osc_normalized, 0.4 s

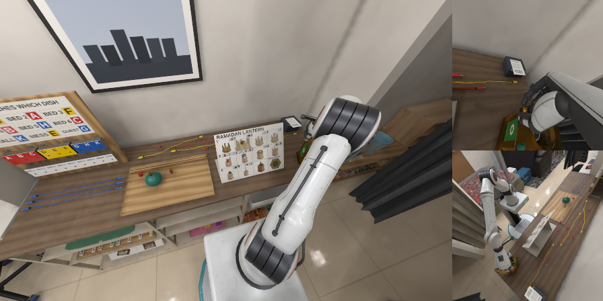R 560 -542 949, 1 0 -100, 76 -65 1, 15, tips 25 47 176, 34 86 178, 3 79 177, -14 59 88, -31 59 79. Base. Head -15 48. Camera 18 134 1597, 65 -17 -74, -26 -97 0

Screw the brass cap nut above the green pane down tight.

[0.000, 0.000, 0.000, 0.000, 0.000, 0.000, 0.98, -0.036, 0.076, -0.005, 0.005, -0.078, -0.003, 0.054, -0.002, -0.006, 0.000, 0.000, 0.000, 0.000, 0.000, 0.000, 0.000, 0.000, 0.000, 0.000, 0.000]
